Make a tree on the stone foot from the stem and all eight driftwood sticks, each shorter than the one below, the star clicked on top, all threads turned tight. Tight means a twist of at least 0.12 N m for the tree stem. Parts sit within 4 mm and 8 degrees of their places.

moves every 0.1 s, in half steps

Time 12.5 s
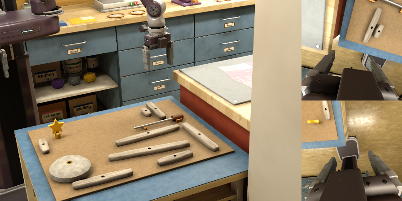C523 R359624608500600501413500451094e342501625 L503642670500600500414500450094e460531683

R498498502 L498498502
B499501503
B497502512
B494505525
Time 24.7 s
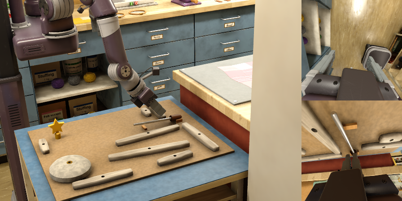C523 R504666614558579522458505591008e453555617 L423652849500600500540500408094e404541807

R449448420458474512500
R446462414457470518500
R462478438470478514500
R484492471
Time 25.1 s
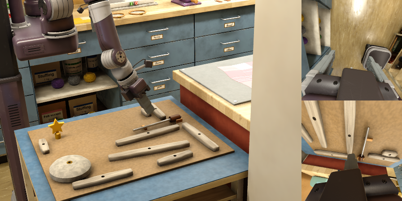C523 R494657599547588509442523578000e447544616 L423652848500600500540500408094e404541808

hold
hold
R500500502502500498511
R509502520511506495500
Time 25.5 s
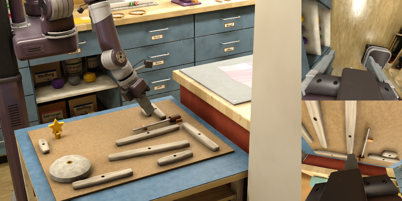C523 R494657599547588509441523578000e447544616 L423652849500600500540500408094e404541808

R523504540521510493525
R533508555532514490500
R536508562538514489509
R532506557536512491500
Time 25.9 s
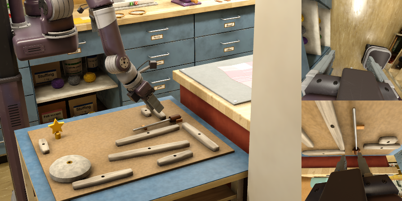C523 R501659611554581524451507587034e451548616 L423652849500600500540500408094e404541808

R526504544529510492500
R513502524
R503500508
hold
hold
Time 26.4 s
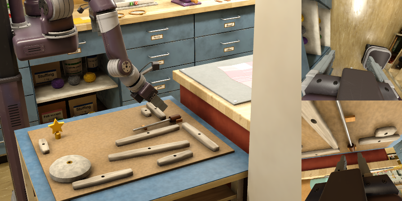C523 R504660615557577529454500589034e453551615 L423652849500600500540500408094e404541808

R498516500502498500497
R498534500502498500496
R498548500500498500500
R500550500
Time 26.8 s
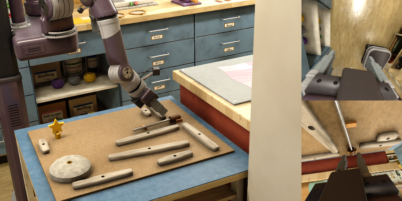C523 R504666615556577531453500588030e454557614 L423652849500600500540500408094e404541808

R498544500
R498536500
R498522500500500500500
R498510500
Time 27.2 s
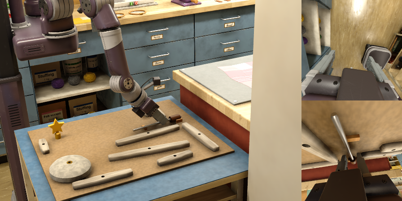C523 R504674615556577531452500588030e455564613 L423652849500600500540500408094e404541808

R498502498
hold
hold
R498498500500500500470
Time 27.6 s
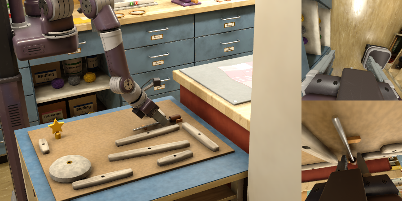C523 R504675615556577531452500588030e455565613 L423652849500600500540500408094e404541808

hold
hold
hold
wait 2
R498470498
